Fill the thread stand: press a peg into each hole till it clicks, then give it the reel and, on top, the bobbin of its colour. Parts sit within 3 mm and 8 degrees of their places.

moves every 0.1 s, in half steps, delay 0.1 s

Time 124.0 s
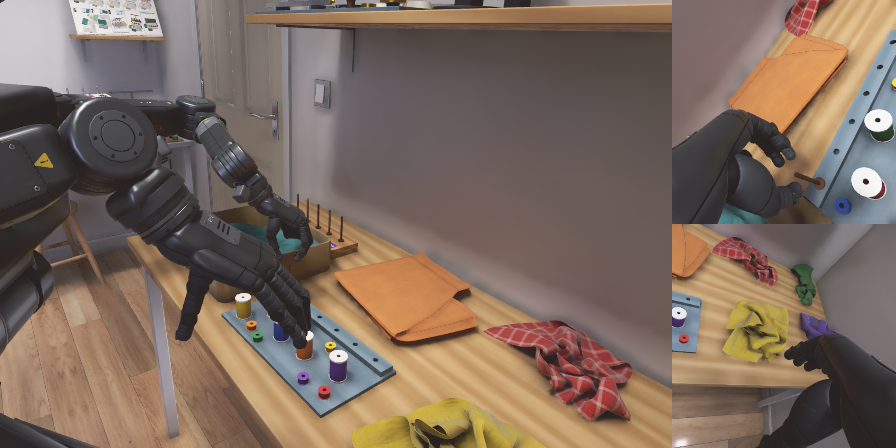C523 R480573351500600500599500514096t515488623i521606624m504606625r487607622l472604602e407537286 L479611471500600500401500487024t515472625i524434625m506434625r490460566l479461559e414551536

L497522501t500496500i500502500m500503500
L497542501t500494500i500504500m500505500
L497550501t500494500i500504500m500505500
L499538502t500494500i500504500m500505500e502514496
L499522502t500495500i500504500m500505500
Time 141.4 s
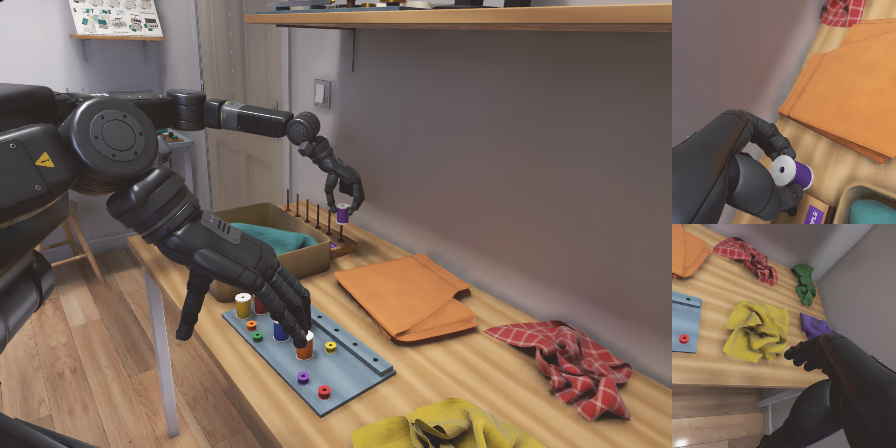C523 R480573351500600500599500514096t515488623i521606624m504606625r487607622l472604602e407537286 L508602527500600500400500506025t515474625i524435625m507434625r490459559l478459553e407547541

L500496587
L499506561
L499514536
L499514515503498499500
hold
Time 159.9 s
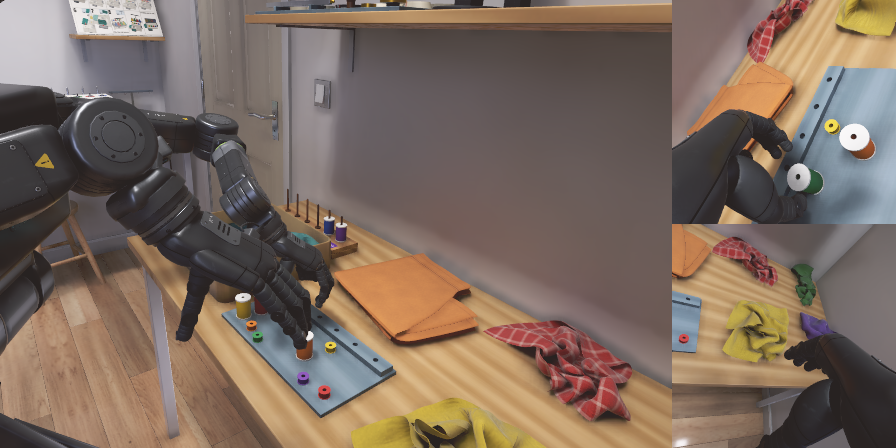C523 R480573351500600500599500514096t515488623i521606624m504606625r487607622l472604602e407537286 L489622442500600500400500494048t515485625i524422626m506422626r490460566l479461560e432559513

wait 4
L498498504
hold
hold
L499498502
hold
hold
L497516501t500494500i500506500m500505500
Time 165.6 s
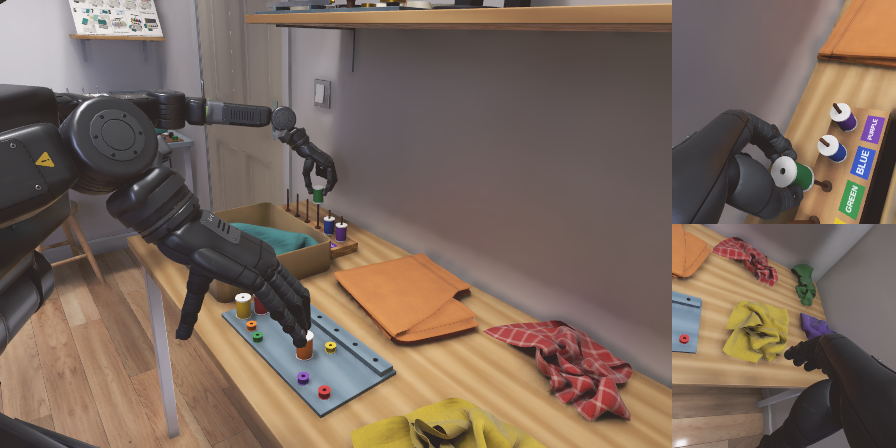C523 R480573351500600500599500514096t515488623i521606624m504606625r487607622l472604602e407537286 L491604563500600500400500503024t515475625i524436626m506436626r490459559l478459553e392548549

L499498497
hold
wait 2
L499500497501502498500
L499504497
L498510499501500498500
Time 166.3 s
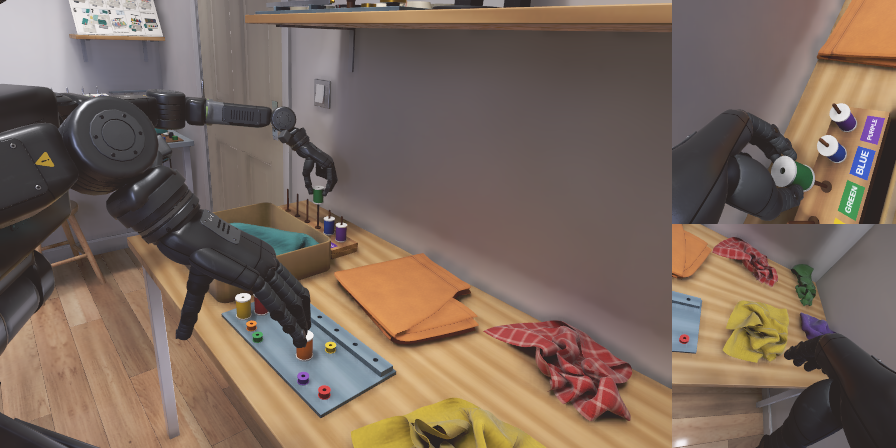C523 R480573351500600500599500514096t515488623i521606624m504606625r487607622l472604602e407537286 L492605562500600500400500504024t515475625i524436626m506436626r490459559l478459553e392549549

L498518499
L498528499
L498536499
L498548499e506512497
L498554499
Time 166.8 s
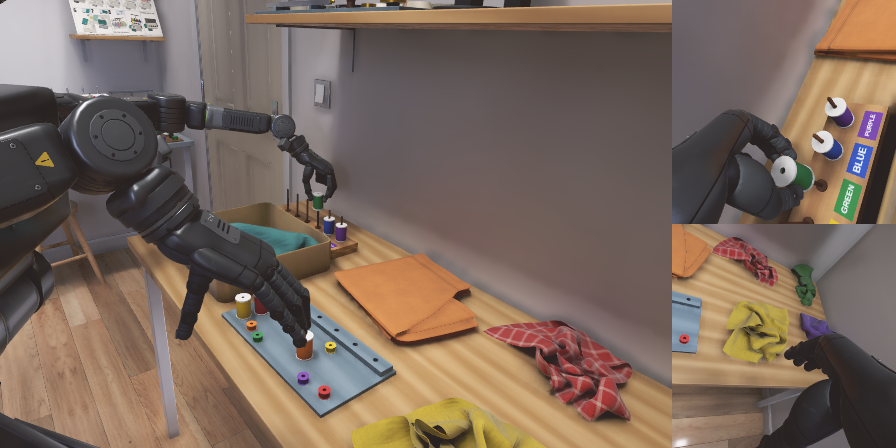C523 R480573351500600500599500514096t515488623i521606624m504606625r487607622l472604602e407537286 L491612562501600501400501504024t515475625i524436626m506436626r490459559l478459553e392551549

L498554499
L498548499
L500532500
L500518500
L500506500
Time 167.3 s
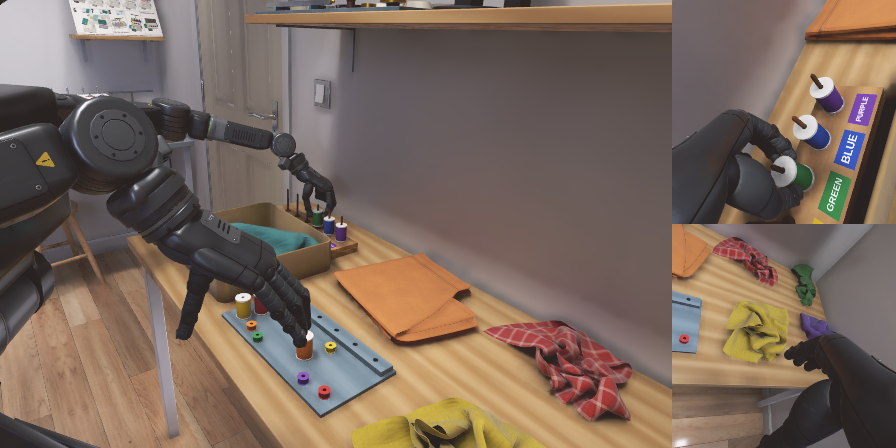C523 R480573351500600500599500514096t515488623i521606624m504606625r487607622l472604602e407537286 L491623563501600501400501504024t515475625i524436626m506436626r490459559l478459553e394555548

L499500497
hold
L498498499
hold
Lt501496499i500503499m500502499
L498498499500502500500t499500500i500501500m500501500
L498498499500504500500t500501500i500499500m500499500
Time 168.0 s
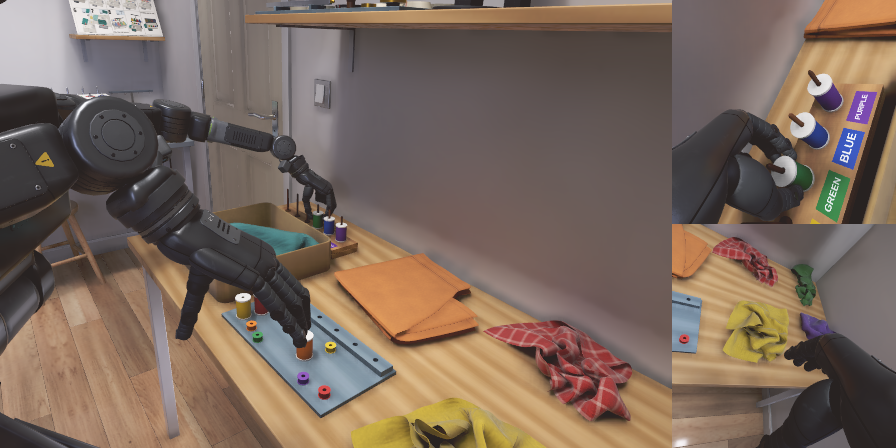C523 R480573351500600500599500514096t515488623i521606624m504606625r487607622l472604602e407537286 L491624562501600501400501504025t515476625i525436626m506436626r490459559l478459553e394556547

L498498499500504500500t500501500i500498500m500498500
L498498499500504500500t500502500i500497500m500497500
L500498500500504500500t500503500i500497500m500496500
L500494500t500507500i499490500m500491500r500500502l500500502
L498488499t501509499i499488499m500488499
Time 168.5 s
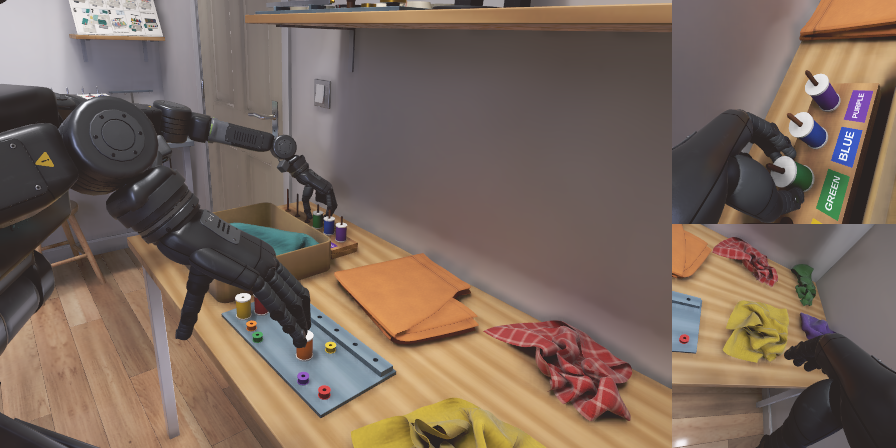C523 R480573351500600500599500514096t515488623i521606624m504606625r487607622l472604602e407537286 L492624562501600500400501507034t514480625i525431626m506431626r490459559l478459554e395556547

L498462499t501505499
L498426499m500495500r500500502l500500502
L498408492501502498500i500499500
L493420480r500500502e478464511
L483444452500506500500r500500502l500500502e473470512
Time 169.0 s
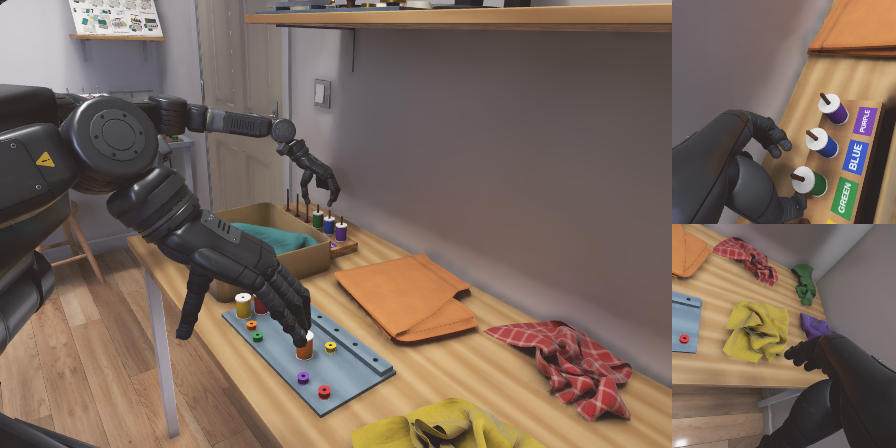C523 R480573351500600500599500514096t515488623i521606624m504606625r487607622l472604602e407537286 L491609561501600501400501508049t515485624i524421625m506421626r490459562l478459557e391550549

L474464419499510502500
L466482395499514502500r500500502
L463496384499516502500l500501501
L464502382500516500500r500501502l501502501
L463506380500516500500
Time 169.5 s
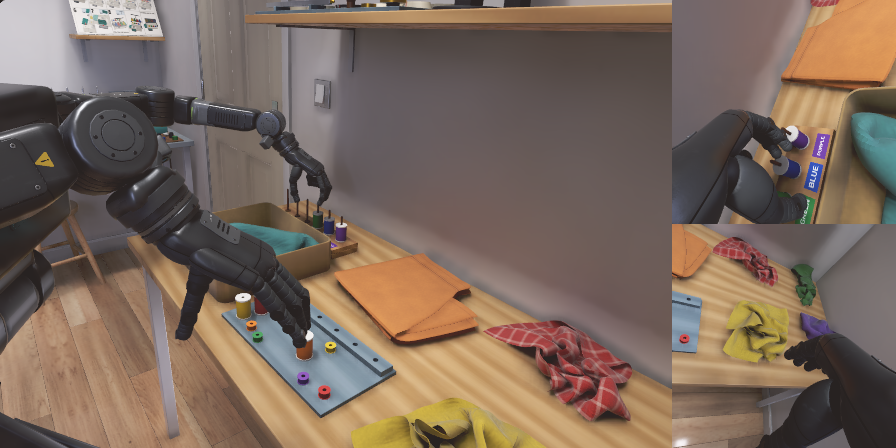C523 R480573351500600500599500514096t515488623i521606624m504606625r487607622l472604602e407537286 L484605537501600501402501519049t515485624i524422625m506421626r490459565l478460559e383547552

L462506381499516502500
L462508381497516501500e500496500
L463506384497516501500
L464506382497516501500
L464506382499516502500
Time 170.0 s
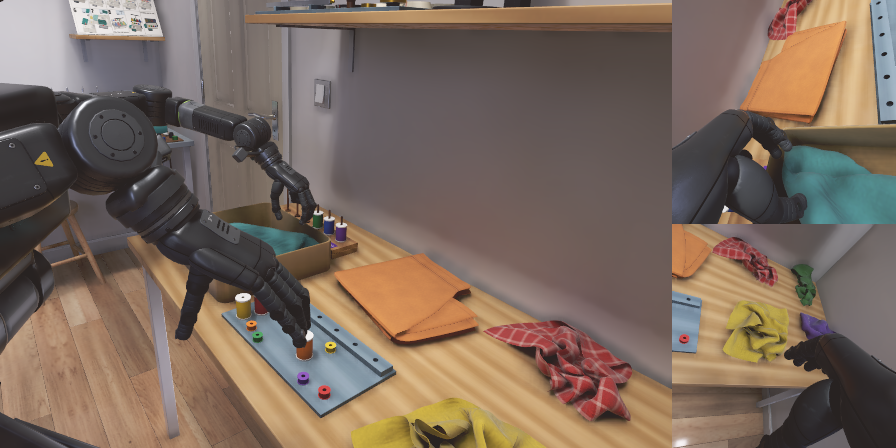C523 R480573351500600500599500514096t515488623i521606624m504606625r487607622l472604602e407537286 L475607508501600500405501532049t515485624i524422625m506421626r490460566l479461559e383547552

L464508382500514500500
L463506384500514500500
L462506381499516502500e548504483
L463506384499516502500
L465506385500516500500
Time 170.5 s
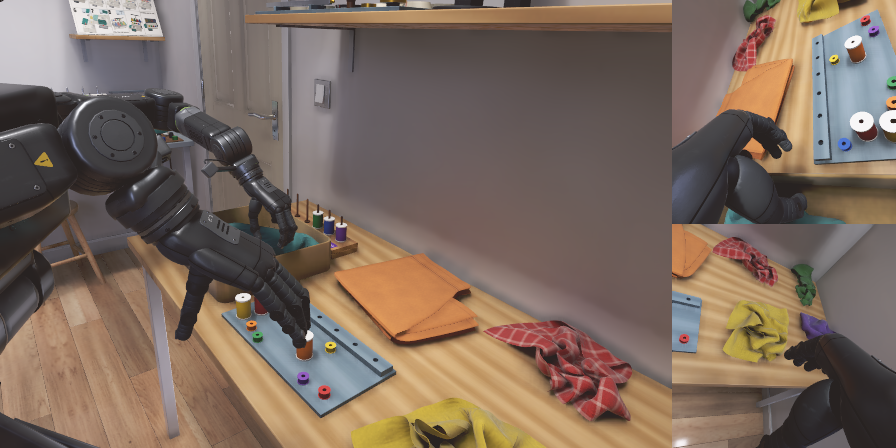C523 R480573351500600500599500514096t515488623i521606624m504606625r487607622l472604602e407537286 L466609479500600500410500544049t515485624i524422625m506421626r490460566l479461559e393549549

L464514387498514499500
L465522389497514501500
L471536407499512502500e561526463
L478546431500510500500
L487550461
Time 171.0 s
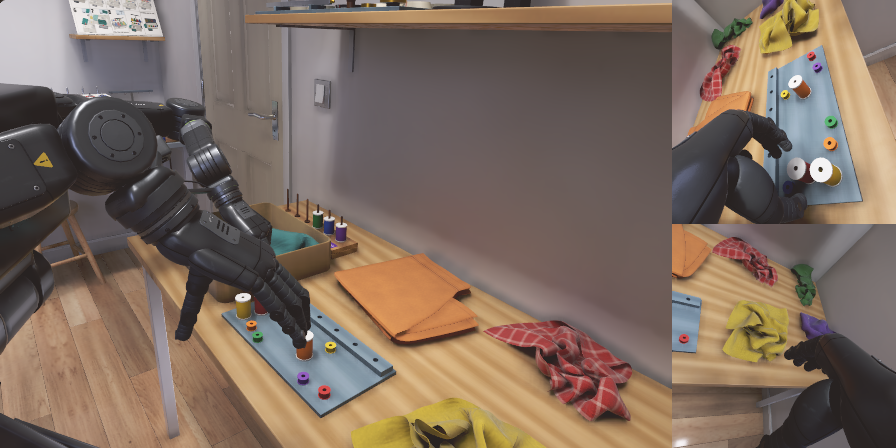C523 R480573351500600500599500514096t515488623i521606624m504606625r487607622l472604602e407537286 L458616455500600500415500553049t515485624i524422625m506421626r490460566l479461559e408555540

L493542484
L496526498
L497512501
hold
hold
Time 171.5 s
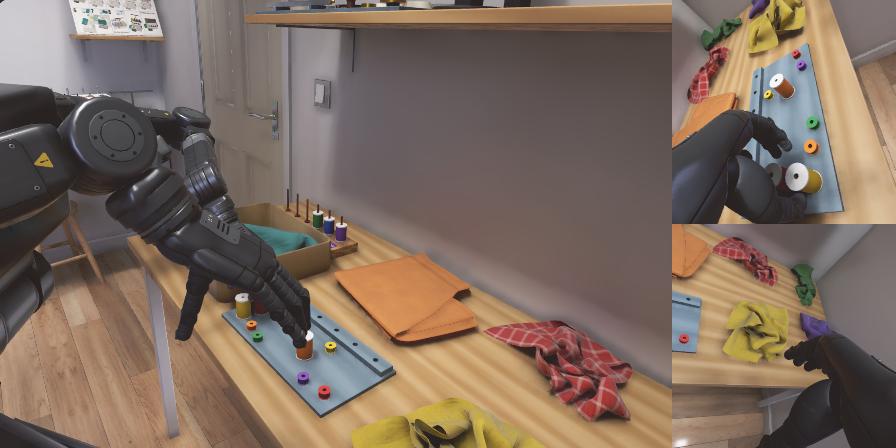C523 R480573351500600500599500514096t515488623i521606624m504606625r487607622l472604602e407537286 L458622452500600500416500554049t515485624i524422625m506421626r490460566l479461559e409560539

hold
hold
hold
L500498504
hold
L501498503
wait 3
L497518501t500495501i500505500m500506500
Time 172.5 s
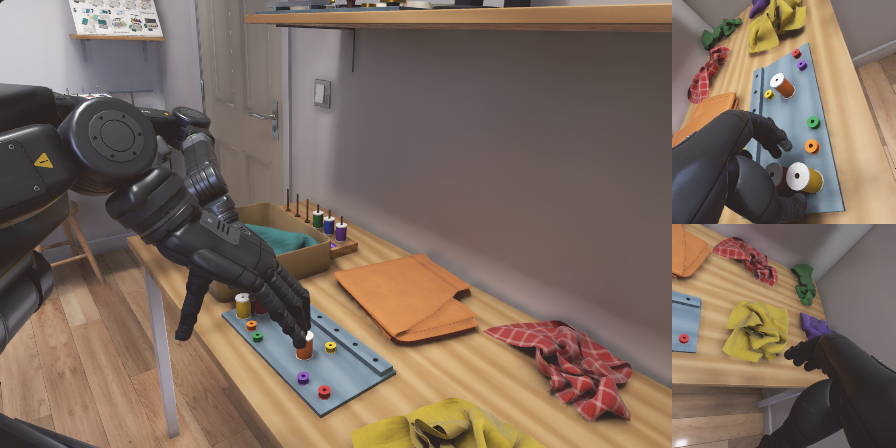C523 R480573351500600500599500514096t515488623i521606624m504606625r487607622l472604602e407537286 L458622453500600500416500554049t515485624i524422625m506421626r490460566l479461559e409559539

L497534501
L496542503i500505500m500506500
L497532501t500495500i500505500m500506500
L497518501t499495500i500505500m500506500
Lt499495500i500505500m500506500
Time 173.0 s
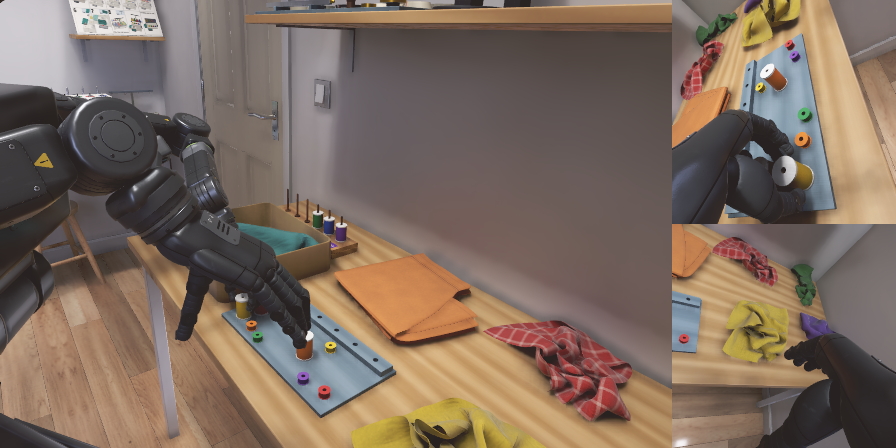C523 R480573351500600500599500514096t515488623i521606624m504606625r487607622l472604602e407537286 L457630452500600500416500554033t515478625i524429625m506431626r490460566l479461559e408564538

Lt500495500i500505500m500506500
Lt500494500i500505500m500506500
Lt500499499i500505500m500501499
Li500505500m500500499
Lt500495499i500501500m500503499
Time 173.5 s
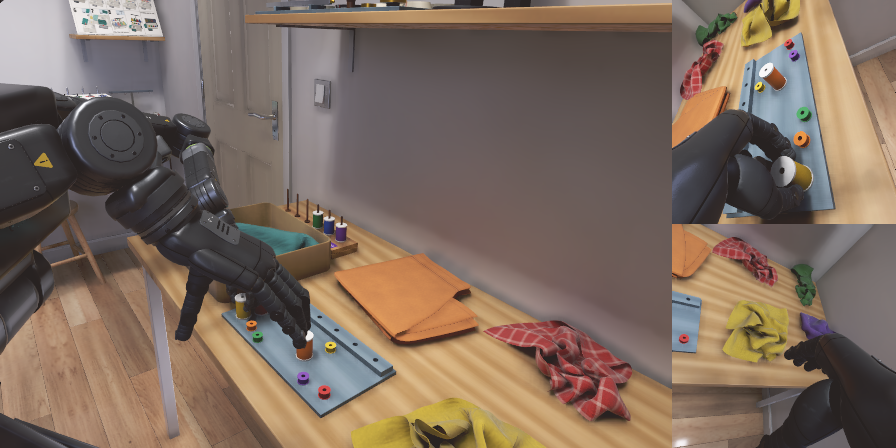C523 R480573351500600500599500514096t515488623i521606624m504606625r487607622l472604602e407537286 L457630452500600500416500554026t515476625i524436626m506434626r490460566l479461559e408564538

L499494502t501489498i499501499m500506499r500500498l500500499
L499484502t501491499m500505499r500500497l500500498
L500464500l501500497
L500442500r500500497
L501422510l500499498e498452512
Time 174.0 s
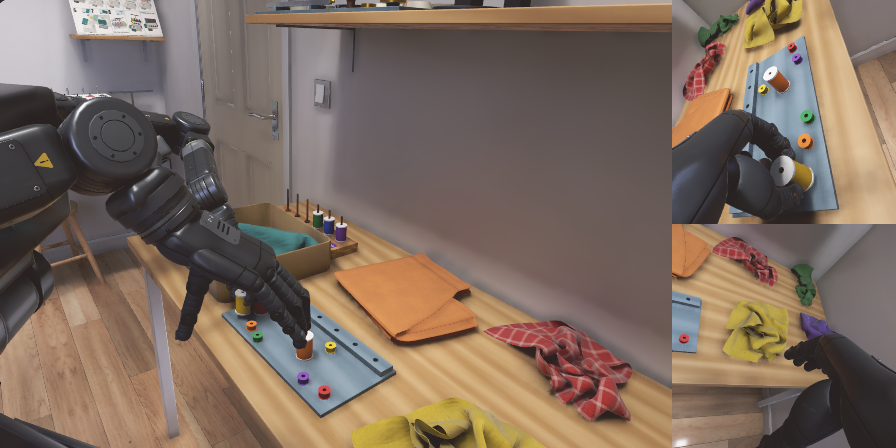C523 R480573351500600500599500514096t515488623i521606624m504606625r487607622l472604602e407537286 L457623452500600500416500554025t515474625i523435625m506435626r490460563l479461557e408561539

L503406527500498500500e486438522
L511408554500494500500r499499499l500499499
L517428582499490502500
L519454606499486502500t500493499i500503500m500505498r500499499
L522472617500486500500l500500499
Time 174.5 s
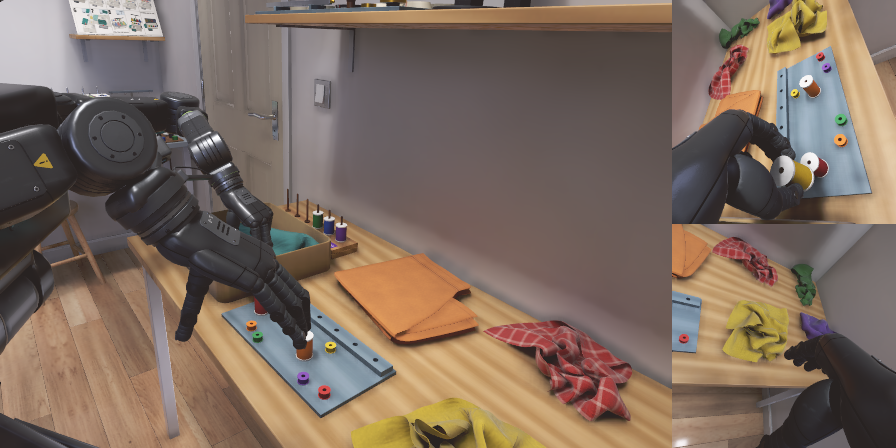C523 R480573351500600500599500514096t515488623i521606624m504606625r487607622l472604602e407537286 L460605467500600500413500549025t515474625i523435625m506435626r490459561l479460555e398549546

L525482621500486500500
L524484618500486500500r500500499
L525484616500484500500
L524484618502484501500t500492498m500505498
L524484618500484500500e455484512
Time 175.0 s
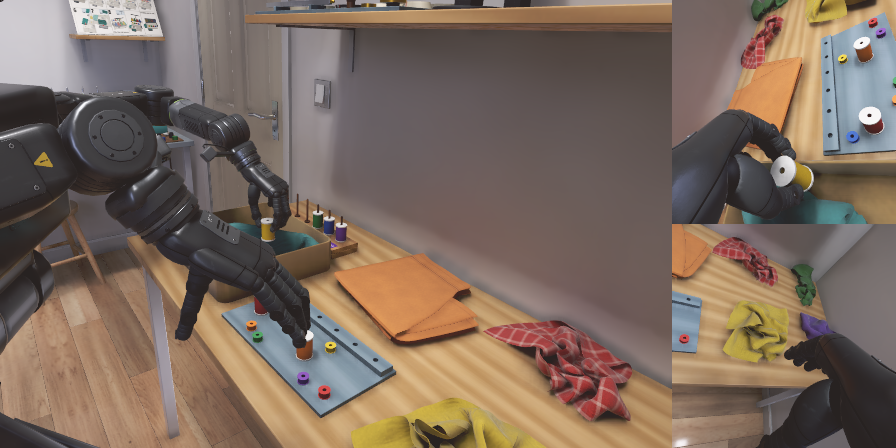C523 R480573351500600500599500514096t515488623i521606624m504606625r487607622l472604602e407537286 L467601496500600499407500537025t515475625i524435626m507435626r490459560l478460554e382546553

L524484618500486500500r500499499l500499499e464490508
L524484618501486498500e472492505
L523486615502486501500
L524484618502484501500
L525482616500484500500
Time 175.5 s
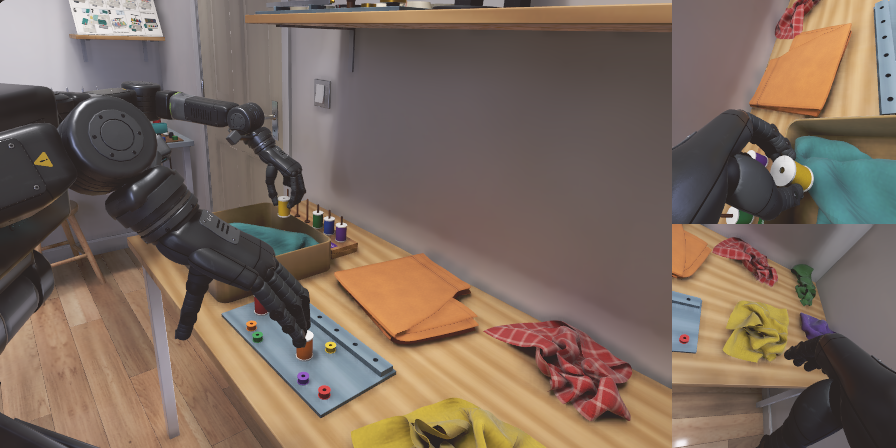C523 R479573351500600500599500514096t515488623i521606624m504606625r487607622l472604602e407537286 L473598525499600500403500525025t515475625i524435626m507435626r490458559l478459553e375544554

L524484618501484498500
L524484618501484498500
L523484615502486501500
L523484615502486501500
L524494614501486498500
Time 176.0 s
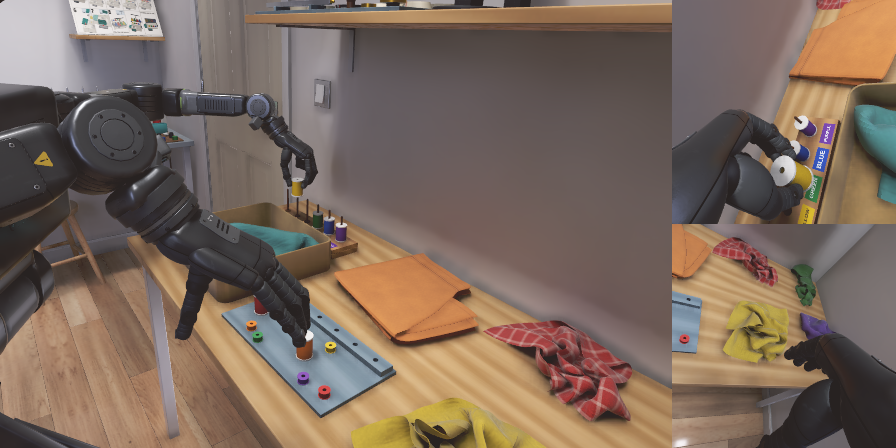C523 R480573351500600500599500514096t515488623i521606624m504606625r487607622l472604602e407537286 L479594554499600499401500513025t515475625i524435626m507435626r490458559l478459553e378545553

L523508608501486498500e539500492
L518526588500488500500
L514540558502492501500
L506546531
L501538510503498499500
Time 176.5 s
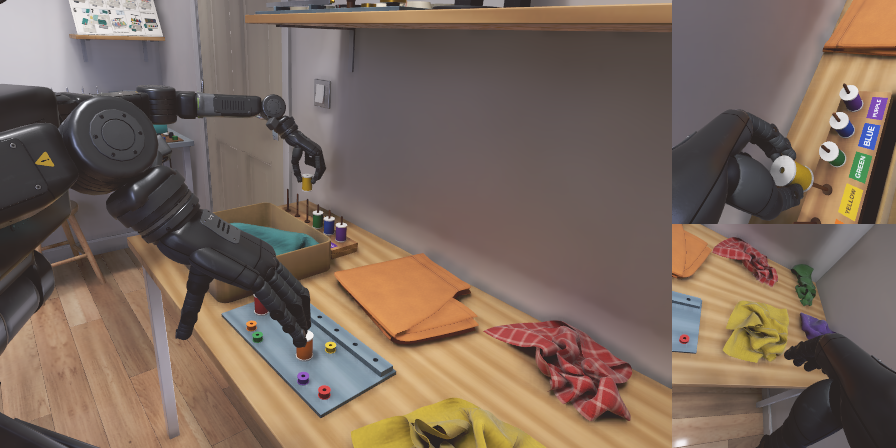C523 R480573351500600500599500514096t515488623i521606624m504606625r487607622l472604602e407537286 L483601573499600499400499505025t515474625i524435626m507435626r490458559l478459553e387547551

L499522502
hold
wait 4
L499496497
hold
hold
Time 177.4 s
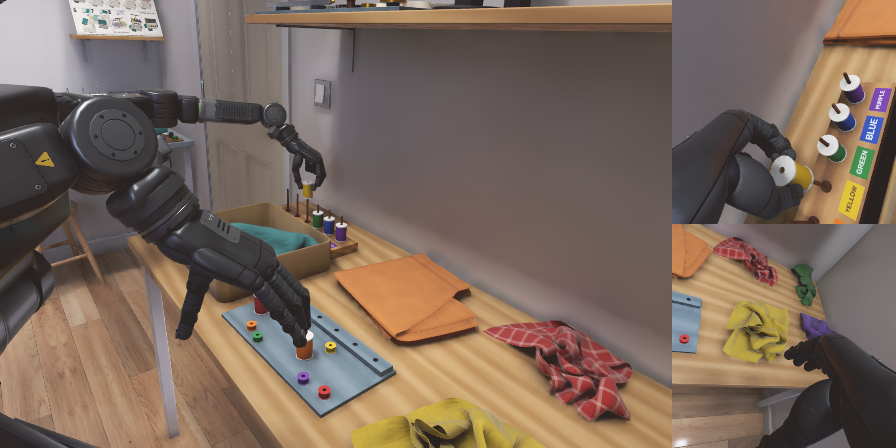C523 R480573351500600500599500514096t515488623i521606624m504606625r487607622l472604602e407537286 L483604573500600500400500504025t515475625i524435626m507435626r490458559l478459553e386548551

hold
L496500498496500498500
L496504498496500495500
L496512500496500495500
L498518499
L500528500
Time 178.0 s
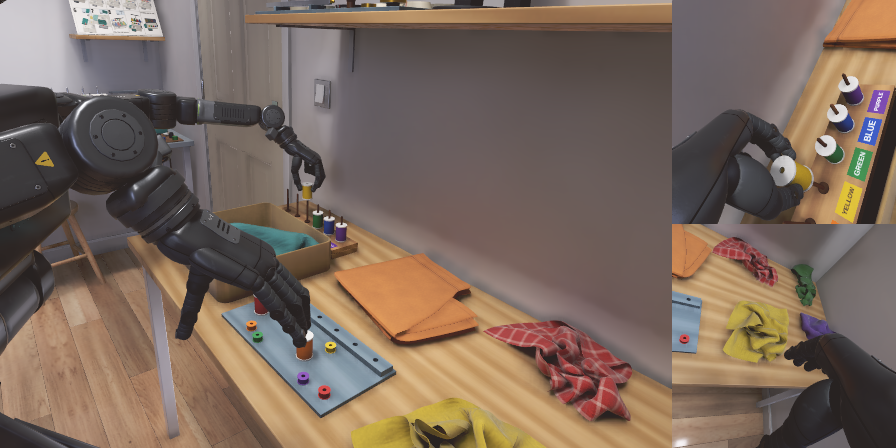C523 R480573351500600500599500514096t515488623i521606624m504606625r487607622l472604602e407537286 L482607573502600498400502504025t515474625i524435626m507435626r490458559l478459553e385549551

L501536498
L499548497
L498554499
L498554499
L500546500
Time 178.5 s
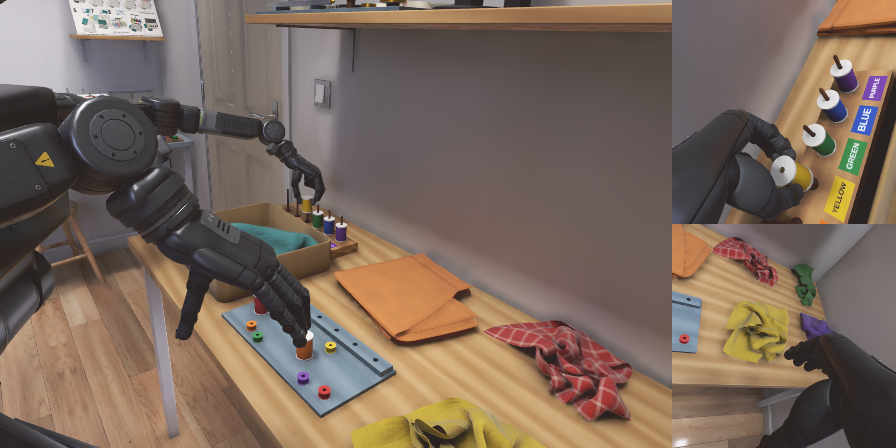C523 R480573351500600500599500514096t515488623i521606624m504606625r487607622l472604602e407537286 L482619573502600497400502504025t515474625i524435626m507435626r490458559l478459553e387554550

L499534497
L498520499
hold
hold
hold
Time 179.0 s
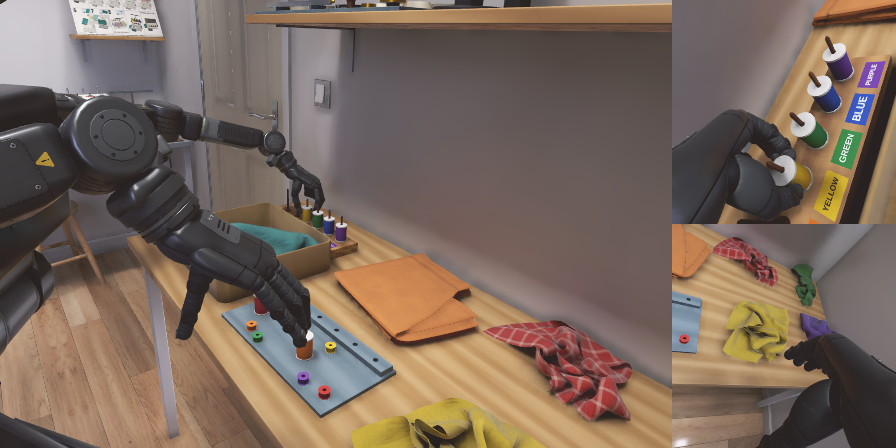C523 R480573351500600500599500514096t515488623i521606624m504606625r487607622l472604602e407537286 L482624573502600497400502504024t515474625i524435626m507435626r490458559l478459553e388556550

L500498500500498500500t500496499i500501499m500503499
L500498500500496500500t500501500i500501500m500501500
Li500499500m500499500
L498498499500496500500t500501500i500498500m500498500
L498498499500496500500t500502500i500497500m500497500
L498496499t500503500i500496500m500497500
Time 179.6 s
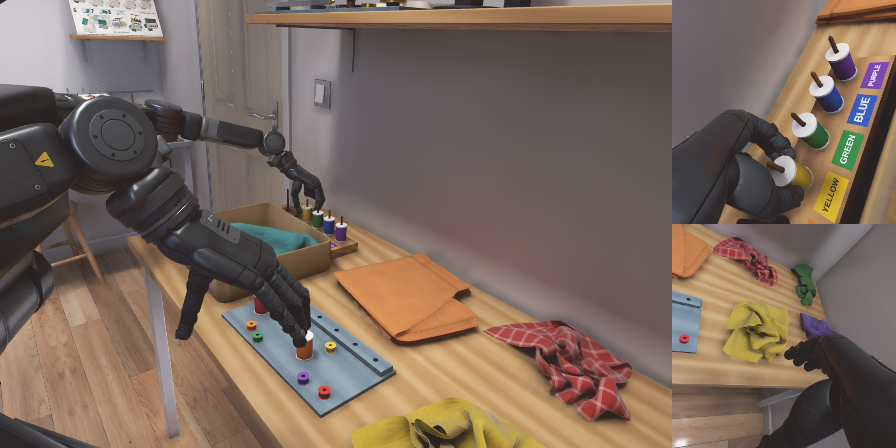C523 R480573351500600500599500514096t515488623i521606624m504606625r487607622l472604602e407537286 L483624573502600497400502501029t515477625i524433626m507433626r490458559l478459553e388556550

L498490499500498500500t500507500i500491500m500491500r500500502l500500502
L498478499t500508500i500489500m500489500r500501505l500500503e496484503
L498446499l501502505e492470507
L500416496t500503500r500502503l501502503
L500414484i500499500r500500502l501501503
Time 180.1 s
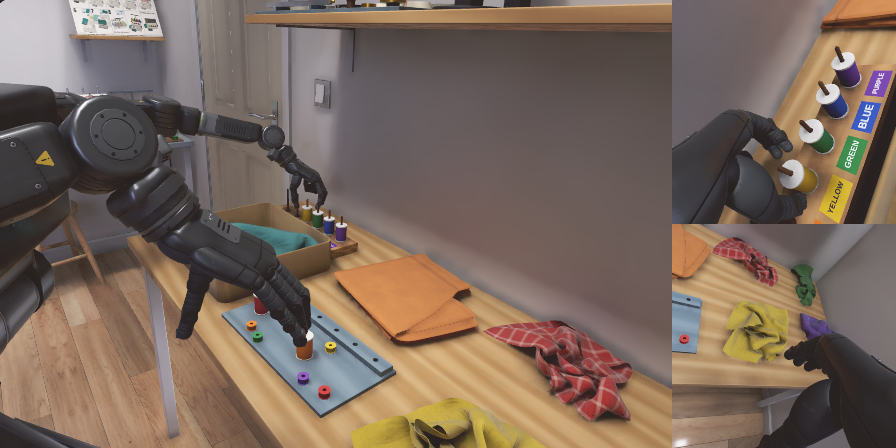C523 R480573351500600500599500514096t515488623i521606624m504606625r487607622l472604602e407537286 L483615573502600498400502500049t515485625i524422626m507421626r490459564l479461558e386551551

L500432466m499500500r500500502
L504458431
L506476401502498501500
L508490381
L507500379
